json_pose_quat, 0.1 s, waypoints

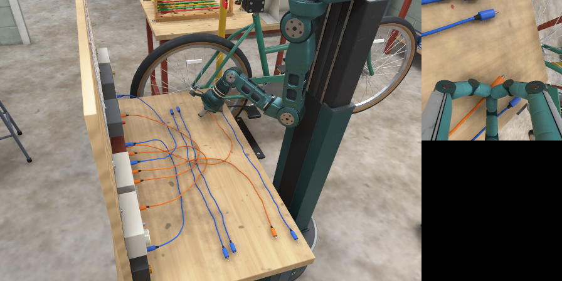R 271 -265 24, 1 -55 -84, -85 -44 28, 2, tips 0 -10 136, 6 4 133, -9 5 136. Base. Camera 796 858 938, -33 -67 -66, -91 41 5
{"arm": {"position": [0.271, -0.265, 0.024], "rotation": [0.246, 0.837, -0.467, 0.145], "gripper": 0.002, "thumb": [0.000, -0.010, 0.136], "index": [0.006, 0.004, 0.133], "middle": [-0.009, 0.005, 0.136]}, "base": [0.000, 0.000, 0.000]}

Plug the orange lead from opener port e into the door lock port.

{"arm": {"position": [0.270, -0.255, 0.049], "rotation": [0.246, 0.838, -0.465, 0.146], "gripper": 0.000, "thumb": [0.000, -0.004, 0.131], "index": [0.002, 0.001, 0.130], "middle": [-0.001, 0.000, 0.130]}, "base": [0.000, 0.000, 0.001]}
